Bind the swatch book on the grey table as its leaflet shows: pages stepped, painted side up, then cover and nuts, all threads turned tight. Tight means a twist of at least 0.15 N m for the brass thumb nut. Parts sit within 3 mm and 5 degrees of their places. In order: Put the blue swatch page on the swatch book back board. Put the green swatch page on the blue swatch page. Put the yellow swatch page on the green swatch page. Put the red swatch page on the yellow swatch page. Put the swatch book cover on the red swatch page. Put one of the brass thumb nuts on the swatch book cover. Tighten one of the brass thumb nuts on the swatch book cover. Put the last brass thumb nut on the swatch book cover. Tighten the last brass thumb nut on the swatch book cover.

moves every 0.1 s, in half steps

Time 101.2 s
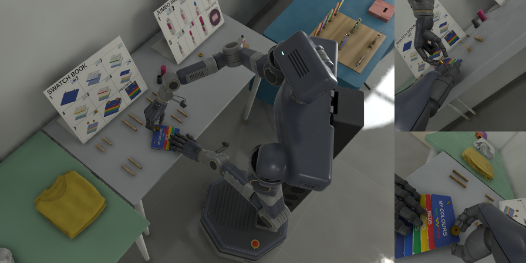C560 R463847460500600500431500427029t515526624i525573626m506568625r490540566l479539559e548786514 L500865434473594521571534439030t555396574i527356597m505347602r483355597l460377585e581816347

R466502475i498494499m500497499
R486500452m500500501 Lr503520518
R508500456m500502501
R526500465i500501500 Lr503519517
R541500468t507507500i500501500e519504511
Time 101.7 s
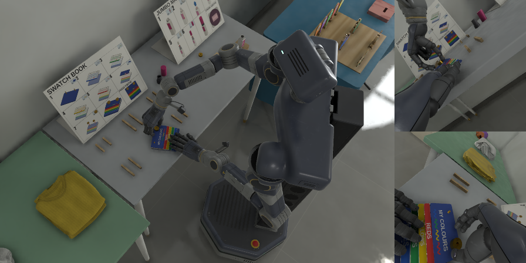C560 R464847451500600500431500428035t511518625i523568625m506568625r490540566l479539559e544786512 L501865434473594521572535439030t555396574i527356597m504347602r482355597l460377585e582816347

R542500494t509511499e530504520
R538502530t504506499e541504525
R515502543t500501500
R487500538 Lr503520517
R464502536t498498500m500496499
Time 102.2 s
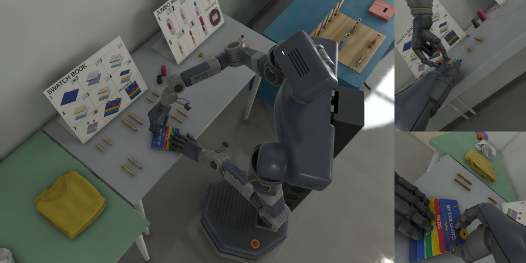C560 R468847457500600500432499427030t516527624i523568625m507576627r490540566l479539559e550786515 L501865434473594521571534439030t555396574i527356597m504346602r482355597l460377585e581816347

R454502538t499499500m499492498 Lr503519517
R456502512i500498500m499490497 Lr503520517
R465502474i499494499m500497499
R487500451m500501500e470492483
R508500456i500499500
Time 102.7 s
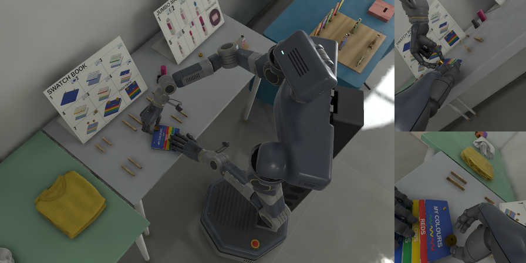C560 R460847454500600501431500428031t511521625i524568625m506567625r490540566l479539559e543784511 L501865434473594521571535439030t555396574i527356597m504347602r482355597l460377585e581816347

R526500465
R542500469t507507500
R544500495t509511499 Lr504520517
R535500530
R514502542t500501500
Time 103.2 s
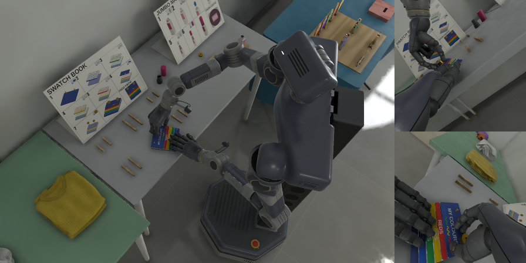C560 R469847454500600500431500428026t517527624i524567625m506569625r490540566l479539559e550786515 L501865434473594521571535439030t555396574i527356597m504347602r482355597l460377585e581816347

R487502538e501492508
R466502537 Lm498516514
R454502538t499499500m499492499
R457502511m499491498
R463500476i498494499m500497500
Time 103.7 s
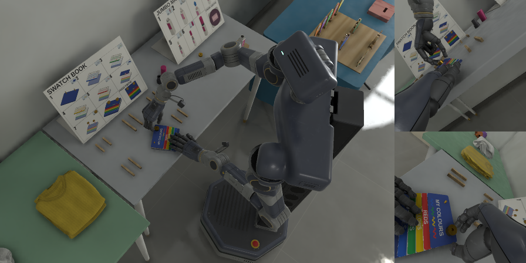C560 R461847459500600500431500427027t515526624i524569626m506567625r490540566l479539559e546785514 L500865434473594521571534439030t555396574i527356597m505347602r483355597l460377585e581816347

R486500452m500501500
R508500456e489496495
R529500464m500501500 Lr503520517
R542502469t507507500i500501500 Lm497515514
R543502492t510511499
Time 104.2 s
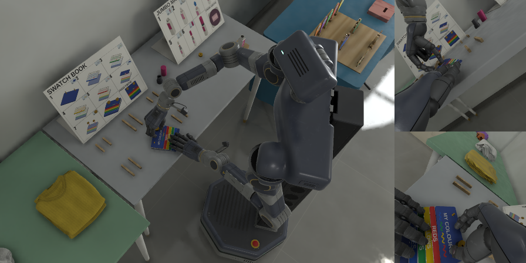C560 R466847450500600500431500427029t514524625i523568625m506568625r490540566l479539559e545785513 L501865434473594521572535439030t555396574i527356597m504347602r482355597l460377585e582816347

R536500529t504506499
R514500542t500501500
R487502538t499498500
R480502527e492490501
R484502518t499499500m499493498
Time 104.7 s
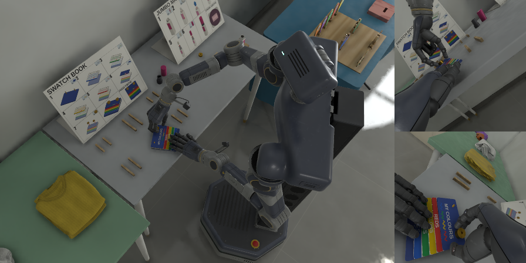C560 R467847457500600500432500427031t516526624i523568625m507576627r490540566l479539559e549785516 L500865434473594521571534439030t555396574i527356597m505347602r483355597l460377585e581816347

Rm499490497
Ri500499500m499489497
Rm498488497
R484502518m498486496
R468502531m499485496
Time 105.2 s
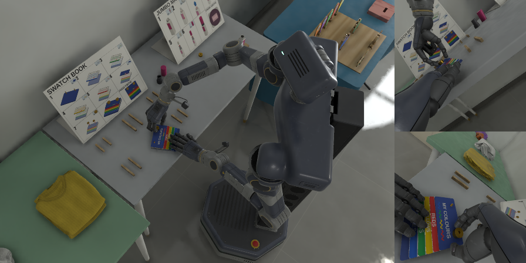C560 R465847459500600500431500427029t515526624i525571626m506567625r490540566l479539559e549785515 L500865434473594521571534439030t555396574i527356597m505347602r483355597l460377585e581816347

R462502512m500487496
R466500472i499493499m500499500
R485500449m500506502
R508500456i500499500m500508502e488496493 Lr503520516
R529500464t503504500i500501500m501505502e505498506
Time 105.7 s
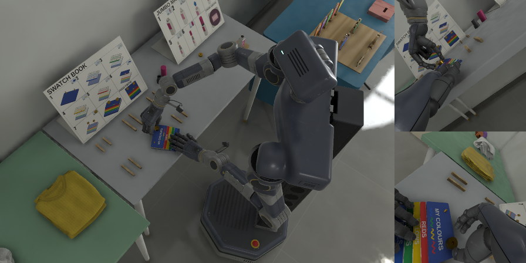C560 R461847453500600501431500428033t505519624i524566625m506567625r490540566l479539559e543784512 L501865434473594521571535439030t555396574i527356597m504347602r482355597l460377585e581816347

R542502469t509508500
R544502490t512511500 Lm498515514r504521517
R535500526t507509499 Lr504520517
R514500542t500501500
R487502538t498498500 Lr503521518
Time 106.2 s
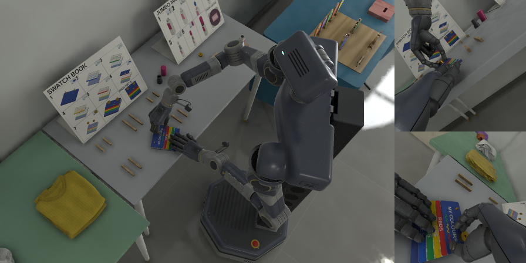C560 R469847455500600500431500427026t517528624i524567625m508571626r490540566l479539559e550785516 L501865434473594521571534439030t555396574i527356597m505347602r483355597l460377585e581816347

R467502535
R453502540m498495498e478488493
R457502511m498492497e468488486
R465502474m499498499e461492479 Lm496515515
R487502451
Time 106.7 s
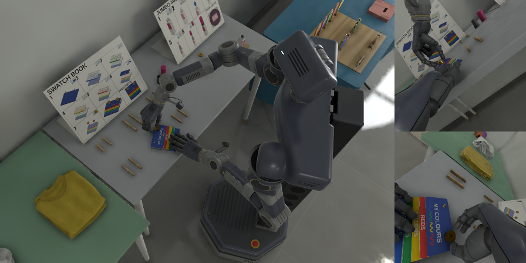C560 R460847456500600500431500427028t514524624i524568625m506567625r490540566l479539559e543783513 L501865434473594521571534439030t555396574i527356597m504346602r482355597l460377585e581816347

R508500456m500501501
R527500463 Lm497516515
R541500468t508508500 Lm497517515
R544500490t512512500
R537500527t506509499e540500527
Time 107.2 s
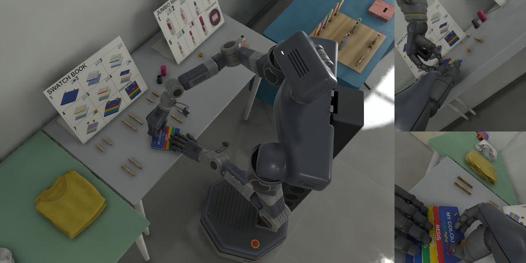C560 R468847452500600500431500428026t516527624i524568625m506568625r490540566l479539559e546784514 L501865434473594522571535439030t555396574i527356597m504347603r482355598l460377585e581816347

R508500533t501501500 Lm497514513
R473500517t499498500
R466502505t498497500m500499499
R482502501
Lm497514513r503520518
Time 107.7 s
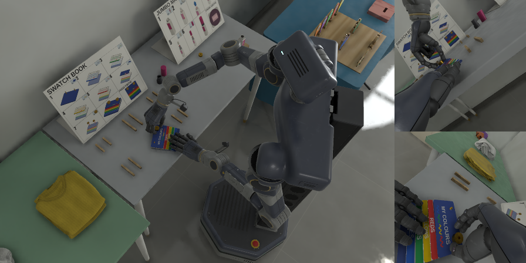C560 R464847455500600500431500427027t515526624i524568625m506568625r490540566l479539559e546784514 L500865434473594521571535439030t555396574i527356597m504347602r482355598l460377585e581816347

hold
hold
R498500499 Lr503519517
Rt500505500i500495500m500496500
R499502502 Lm498514513
R499504504i500495500m500496500
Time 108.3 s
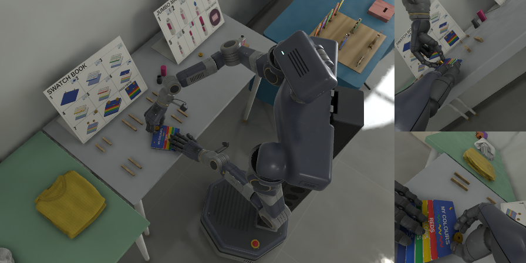C560 R464847455500600500431500428021t515529624i524564625m506565625r490540566l479539559e546784514 L501865434473594521571535439030t555396574i527356597m504346602r482355597l460377585e581816347

R500504503t500499500i500495500m500496500
Ri500495500m500498500 Lm498515513r503519516
Ri500495500m500501500
Rt500502500i500499500m500499500
Rt501510498i499496498m500495498r500500499l500501499 Lr503521517
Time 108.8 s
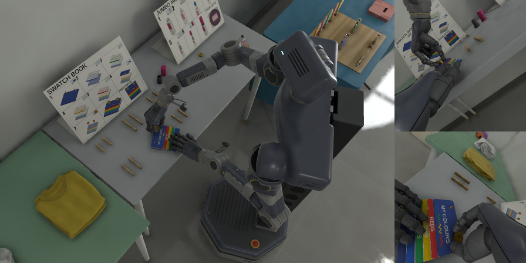C560 R465847455500600500431500428018t515528624i524558626m506564625r490540566l479539559e546784515 L501865434473594521571534439030t555396574i527356597m505347601r482355597l460377585e581816347

Rt501518495i498493497m500491497r500500497l500500497 Lm497516514
Rt501519494i498491497m500490496
Rm500489496r500500497l501500497 Lm497516515
Rr500500497 Lm497517515r503521518
Rm499489496l501501498
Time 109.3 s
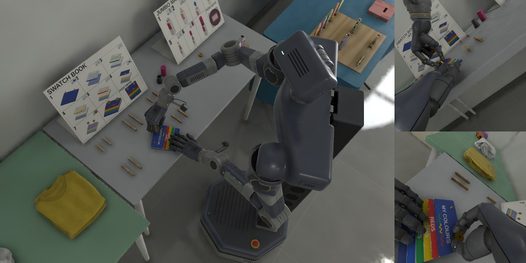C560 R465848455500600500431500427013t515532624i524557625m507563625r490540562l479539556e546784515 L500865434473594521571534439030t555396574i527356597m505347602r483355597l460377585e581816347

Rr500500497l500500498 Lm497516514
Lm497516515
Rt502518494r500501497l500500498
hold
Rt503523491i498489495m500487494l500501498 Lm497515514
Rt503526489i498488495m500485493r499501499
Rt503527489r499501499l500501499
Rt503527489i497488495m499484493l500501499
Rr500501499
hold
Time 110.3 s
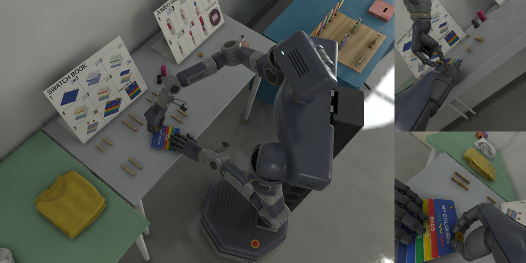C560 R465848455500600500431500427012t516532624i524556625m507562625r490542557l478541551e546784514 L501865434473594521571534439030t555396574i527356597m505347602r483355597l460377585e581816347

R499502502500510500500
R499502502501536498500e517518497
R499502502501562498500e527536490
R498502503500574500500t503526489m498483492r500501500l500501500
R496502505502576501500i498490496m498484493
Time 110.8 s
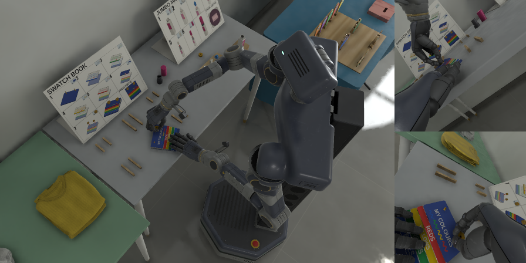C560 R465848455500600500409500459002t518540622i522551623m507562625r490542556l479541551e551790512 L500865434473594521571534439030t555396574i527356597m505347602r483355597l460377585e581816347

R497502508502576501500
R496502512502568501500
R497500510501540498500
R497502510501514498500 Lm496516515r502522518
R498502509t500521490i499495498m500482492
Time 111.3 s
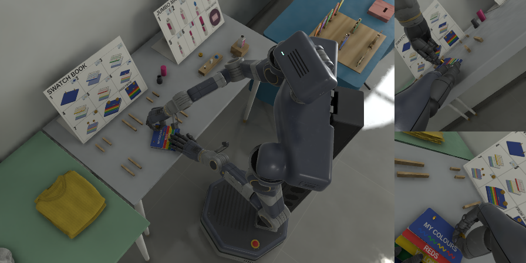C560 R464847455499600499400500503000t518540622i522546621m505562626r490543556l478542551e552799504 L500865434473594521571534439030t555396574i527356597m505346602r483355597l460377585e581816347

Lr501522518
R499502502500500500500
hold
hold
Lm496516514r501521518
R500500500500500500500
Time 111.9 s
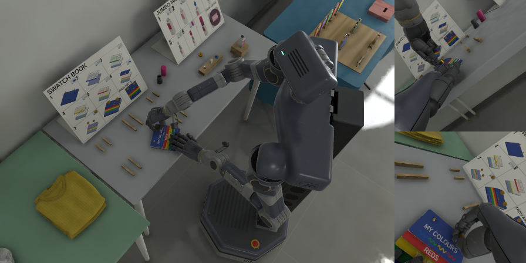C560 R464847454499600498400499503000t518541622i523550623m505562626r490543556l478542551e552799504 L501865434473594521571534439030t555396574i527356597m504347602r483355597l460377585e581816347

Rt500521491i498491496m500482492
hold
Rt501520490
Rt500520490m499483492
Rt499513493i499496498m499487494r500499501l501499501
Rt498498499i501508501m499498497r500499502l501498504
Rt497484502i501517502m499507499r500497506l500499505 Lr502522518
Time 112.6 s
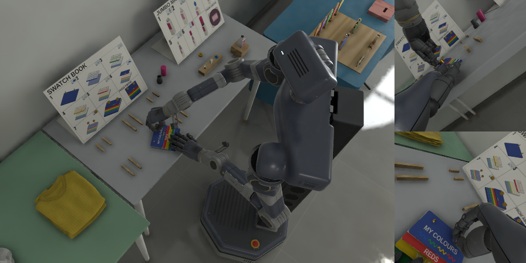C560 R464847454498600498400498503000t518542621i524552624m507560626r490542557l479541552e552799504 L501865435473594521571534438030t555396574i527356597m504347602r482355597l460377585e581816347

Rt496481503i501517502m500509500r500498508l500498507
Rt496480503i500512502m499509501
Rt498490501i500505500m499504500r500500504
Rt500499500m499501500l500500501
R498502499501498498500t501503500m500499500
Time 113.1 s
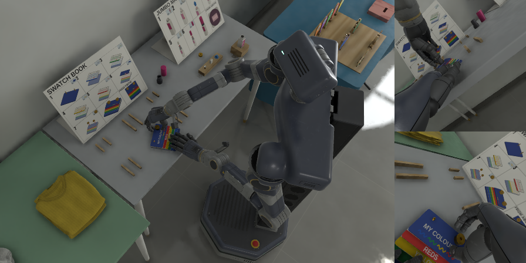C560 R464847455499600498400499503033t514521624i524569626m506569625r490540566l479539559e553799504 L501865435473594521571534439030t555396574i527356597m504347602r482355598l460377585e581816347

R499504504504470498500i500499500 Lm497515514
R502504511504436498500 Lr502521518
R501504516501420498500t500502500i499499500
R500502510500420500500t500501500
R499502504500424500500
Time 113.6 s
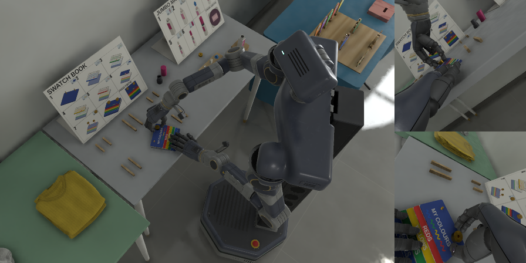C560 R465847457500600501412500452029t515525624i524569626m506568625r490540566l478539559e551789513 L501865435473594521571534439030t555396574i527356597m504346602r482355597l460377585e581816347

R498502499500434500500
R500502497500462500500e483484500
hold
Lr502522518
hold
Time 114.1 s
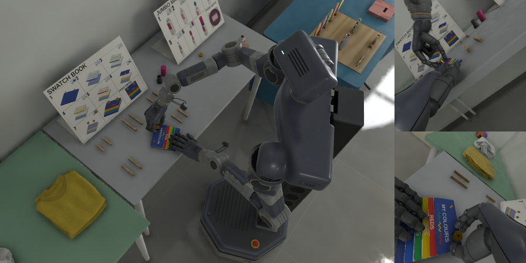C560 R465848457500600501431500428029t515525624i523569625m506568625r490540566l478539559e547785514 L501865435473594521571534439030t555396574i527356597m504347602r482355597l460377585e581816347

Rt500505500i500495500m500495500
R497500500
R499500502t500505500i500494500m500495500
R499502502t500504500i500494500m500495500
Rt500504500i500494500m500495500
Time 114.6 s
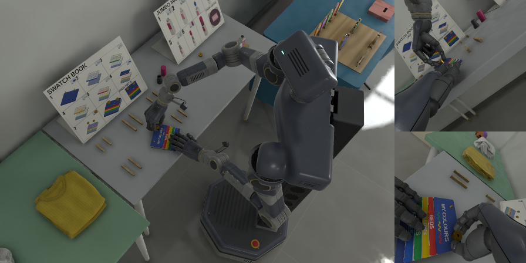C560 R464847457500600501431500428017t515530625i524563626m506562626r490540566l478539559e547785514 L501865435473594521571534439030t555396574i527356597m504347602r482355598l460377585e581816347

Rt500505500i500493500m500494500 Lm498515514
Rt500505500i500493500m500494500
Rt500506499i500493499m500494499
Rt500506500i500498499m500498499
Rt500506498i499494498m500495498
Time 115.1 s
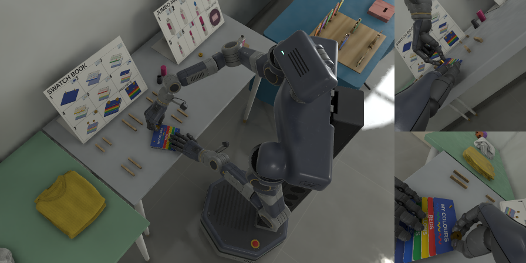C560 R464847457500600501431500428010t515533625i525557626m506559626r490540566l479539559e547785514 L501865434473594521571535439030t555396574i527356597m504347602r482355598l460377585e581816347

Rt501514495i498491497m500491496r500500498l500500498
Rt502521492i497487496m500487495r500500497l501500497
R500502500t503522492i496487495m500487494 Lr502521517
Rr500500497l501501497
Rr500500497
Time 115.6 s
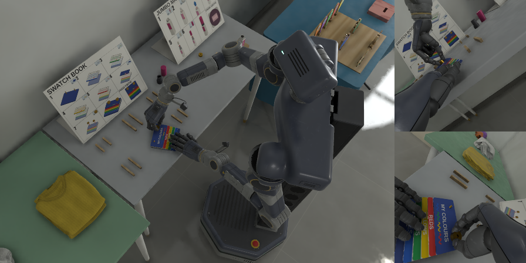C560 R464847457499600501431500428007t513535624i525555626m506559626r490540562l479540556e547785514 L501865434473594521571535439030t555396574i527356597m504347602r483355598l460377585e581816347

Rl500500498
Rr500500497l500500498
Rl500500498
Rt505526490i496486494m499485493r500501497l500501498 Lm497514514
Rt505529487i496484493m499483492l500501498
R501502498t505530487
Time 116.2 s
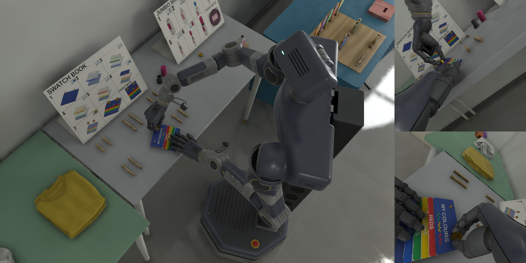C560 R464847457499600501431500428007t513535624i524555626m507559626r490541558l479541552e547785514 L501865434473594521571534439030t555396574i527356597m504346602r484356599l460377585e581816347

Rm498482491r499501499l500501499 Lm498513513r500520516
Ri495484493l500501499 Lm498514514
Rt508530486r499501499 Lm499514514r499519516
R499502502500506497500t508527489i496486494m503485493r500501499
R499502502500534497500t509529488i496483493m504486493
